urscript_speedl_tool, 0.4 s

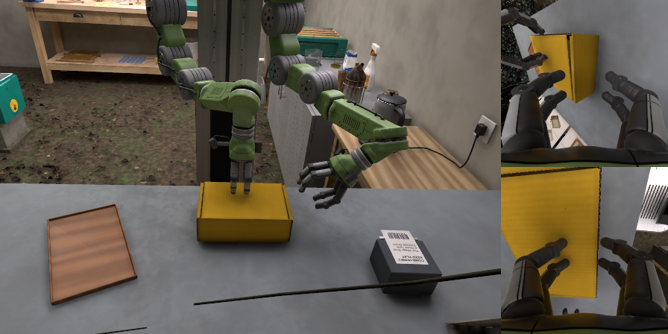R 7 578 819, 0 100 -7, -3 7 100, 48, tips 19 -33 147, 18 32 147, -18 30 146, -18 -33 146. L 204 568 776, -71 70 -2, 70 71 3, 59, tips 18 38 147, 18 -37 146, -18 -38 146, -18 38 147. Base. Camera 674, 3 54 84, 100 -6 0

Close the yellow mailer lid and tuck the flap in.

speedl(in_tool([0.001, 0.003, 0.009, -0.13, -0.01, 0.00]), a=5) # right
rq_move(155) # right
set_thumb([0.000, 0.000, 0.000]) # right
set_index([0.000, 0.000, 0.000]) # right
set_middle([0.000, 0.004, 0.002]) # right
set_ring([0.000, 0.000, 0.000]) # right
speedl(in_tool([0.001, -0.001, -0.013, -0.02, -0.01, 0.00]), a=5) # left
rq_move(133) # left
set_thumb([0.000, 0.000, 0.000]) # left
set_index([0.000, 0.000, 0.000]) # left
set_middle([0.000, 0.000, 0.000]) # left
set_ring([0.000, 0.000, 0.000]) # left
set_base([0.000, 0.000, 0.000])
